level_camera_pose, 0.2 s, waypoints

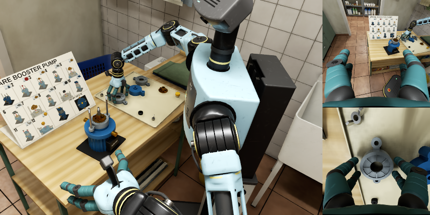R -169 859 1160, 0 100 0, 59 0 80, 76, tips 18 -46 131, 19 46 131, -19 46 131, -19 -46 131. L -104 487 357, -56 43 71, 76 -8 65, 112, tips 19 66 131, 19 -66 131, -19 -66 131, -19 66 131. Base. Camera 1670, 5 62 78, 100 -8 0
R458715540500600500559500580076t500500500i500500500m500500500r500500500 L474622339444543571576492565112t500500500i500500500m500500500r500500500 B500500500

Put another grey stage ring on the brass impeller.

R458715540500600500559500580069t500505500i500495500m500495500r500505500
